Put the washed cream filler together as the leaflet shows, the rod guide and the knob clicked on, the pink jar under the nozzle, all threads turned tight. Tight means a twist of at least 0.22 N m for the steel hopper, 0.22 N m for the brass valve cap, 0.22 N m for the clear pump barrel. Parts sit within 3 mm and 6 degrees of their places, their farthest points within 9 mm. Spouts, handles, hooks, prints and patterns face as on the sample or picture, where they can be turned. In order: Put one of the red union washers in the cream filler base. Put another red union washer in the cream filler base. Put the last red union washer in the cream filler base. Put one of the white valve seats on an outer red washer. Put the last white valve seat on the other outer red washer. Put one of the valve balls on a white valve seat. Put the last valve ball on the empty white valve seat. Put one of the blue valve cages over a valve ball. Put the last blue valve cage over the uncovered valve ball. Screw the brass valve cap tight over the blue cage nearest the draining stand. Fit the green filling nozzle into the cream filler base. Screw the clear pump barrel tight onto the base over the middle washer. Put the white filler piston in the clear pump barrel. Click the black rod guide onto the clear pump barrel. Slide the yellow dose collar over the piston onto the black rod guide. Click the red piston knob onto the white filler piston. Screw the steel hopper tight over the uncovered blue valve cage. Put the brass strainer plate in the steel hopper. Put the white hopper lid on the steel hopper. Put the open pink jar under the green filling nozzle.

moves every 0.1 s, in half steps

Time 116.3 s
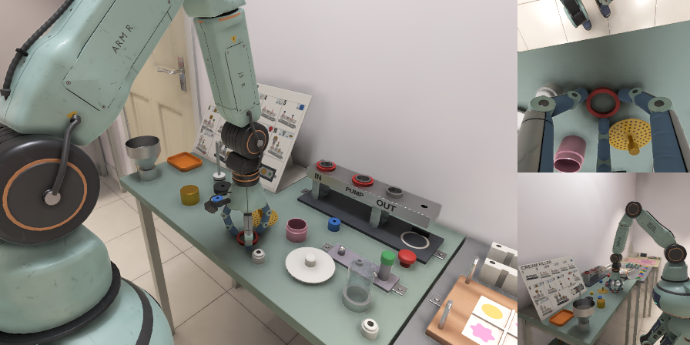C528 R493623407500600500490500600051t500465646i528516646m471517646e475477388

Rt500505500
Rt500503499i497498499m503498499
Rt500506498i492496498m507496498
Ri492495498m508495498
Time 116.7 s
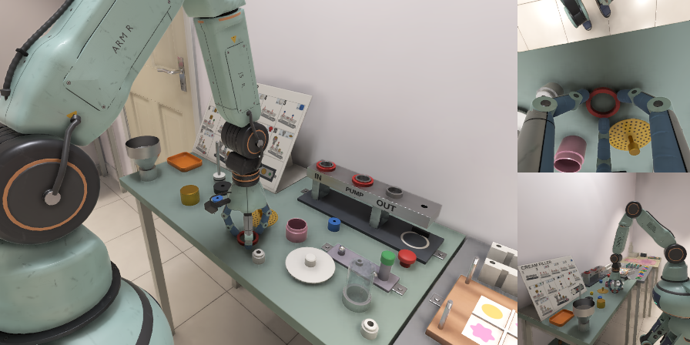C528 R493623407500600500490500600048t500467646i527515646m472516646e475477388

R499502502t500506499i492495498m508495498
hold
Ri493496498
hold
R500500500
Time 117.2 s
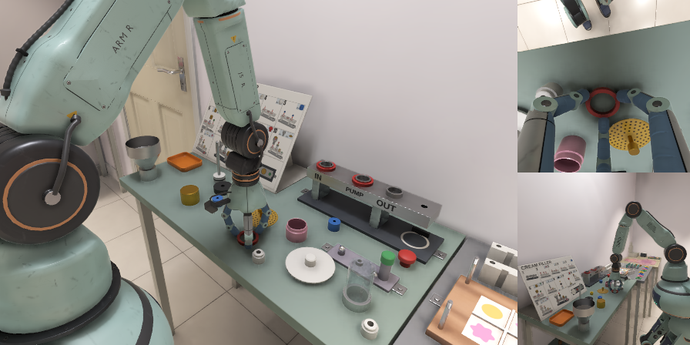C528 R493623407500600499490501600047t500467646i526515646m473516646e475477388

R504490502
R512474503
R533454504
R555442504500498500500
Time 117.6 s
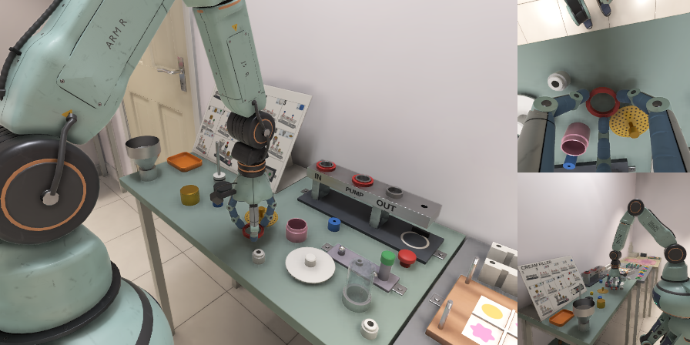C528 R498616408500600500490500599047t500467647i526515646m473516646e474474385

R576438507500496500500
R587444509500496500500
R598448510500494500500
R598454510499494497500
